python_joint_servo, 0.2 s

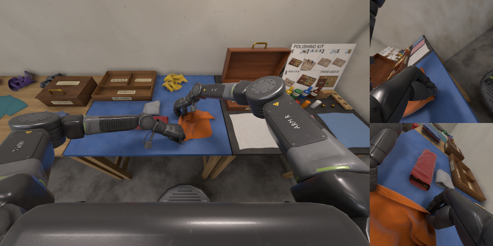R joints 83 6 -124 50 -33 34 116, 552 27 23, -1 0 -100, 22 98 0, 8, tips 16 35 124, 21 58 125, 4 58 125, -13 59 122, -27 61 110. L joints 67 40 -102 101 105 -27 -52, 364 28 27, 1 -21 -98, 0 98 -21, 0, tips 15 -42 126, 22 -48 125, 3 -50 127, -13 -47 122, -28 -49 110. Torso joints 362. Base. Head 0 54. Camera 68 1 624, 58 0 -82, 0 -100 0
right.servo_j([1.446, 0.099, -2.167, 0.873, -0.570, 0.595, 2.022])
right.gripper.move(0.008)
right.move_thumb(0.016, 0.035, 0.124)
right.move_index(0.021, 0.058, 0.125)
right.move_middle(0.004, 0.058, 0.125)
right.move_ring(-0.013, 0.059, 0.122)
right.move_little(-0.027, 0.061, 0.110)
left.servo_j([1.176, 0.701, -1.779, 1.762, 1.838, -0.468, -0.900])
left.gripper.move(0.000)
left.move_thumb(0.015, -0.042, 0.126)
left.move_index(0.022, -0.048, 0.125)
left.move_middle(0.003, -0.050, 0.127)
left.move_ring(-0.013, -0.047, 0.122)
left.move_little(-0.028, -0.049, 0.110)
torso.move(0.362)
base.move(0.000, 0.000, 0.000)
head.move(0.000, 0.951)

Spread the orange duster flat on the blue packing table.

right.servo_j([1.439, 0.087, -2.165, 0.839, -0.565, 0.602, 2.028])
right.move_thumb(0.015, 0.035, 0.124)
right.move_index(0.021, 0.059, 0.126)
right.move_middle(0.004, 0.059, 0.125)
left.servo_j([1.176, 0.706, -1.783, 1.771, 1.830, -0.464, -0.893])
left.move_thumb(0.017, -0.066, 0.116)
left.move_index(0.019, -0.036, 0.120)
left.move_middle(0.004, -0.041, 0.122)
